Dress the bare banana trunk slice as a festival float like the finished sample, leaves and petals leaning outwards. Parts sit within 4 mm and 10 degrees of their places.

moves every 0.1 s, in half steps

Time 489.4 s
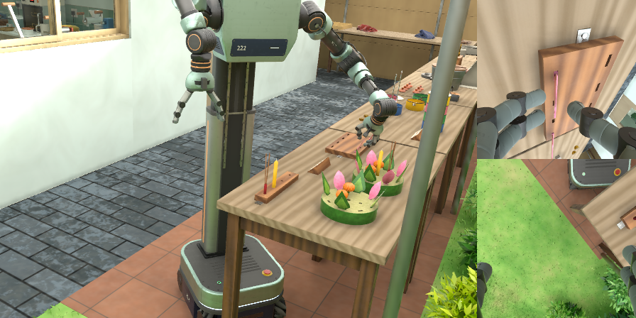C522 R477611610500600500592500539126t500425646i512574647m488574647e441488639 L650667746491579560423456547021t500520645i512481647m488481647e629588778

hold
hold
L497516512500504500500t500497501i500504500m500505500
L496530524500506500500t500496501i500505500
L493540532t500495500i500505500m500506500
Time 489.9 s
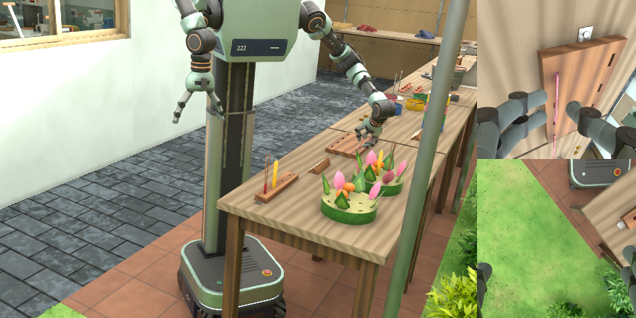C522 R477611609500600500592500539126t500425646i512574647m488574647e441488639 L650670748492579561425455548016t500517646i512484647m488484647e627589778

L495540531t500494500i500505500m500506500
L497534526t500494500i500505500m500506500
L497524517t500495500i500505500m500506500
L497512508t500494500i500505500m500506500
Lt500494500i500505500m500505500
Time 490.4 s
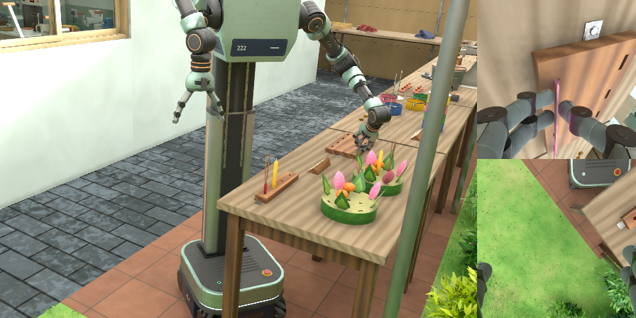C522 R477611610500600500592500539126t500425646i512574647m488574647e441488639 L649677753492579561425456549001t500510646i512491647m488492647e624591780

Lt500499499i500501499m500502499
Lt500496497i500503498m500504497
Lt500494496i500504497m500505497
Li500504498
L501500502t500494498
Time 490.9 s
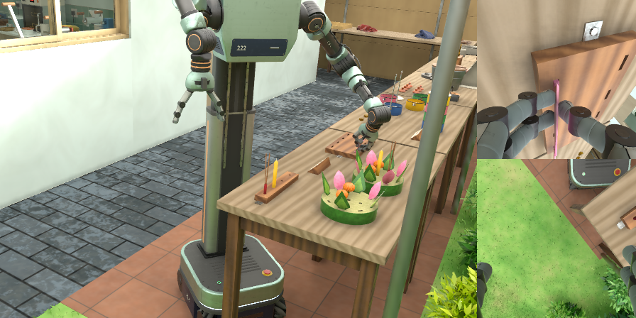C522 R477611610500600500592500539126t500425646i512574647m488574647e441488639 L649677753492579561425456549000t500509645i512492646m488493647e624591780

L501490502
L502478499
L504468498
L506466495
L524464481498504496500
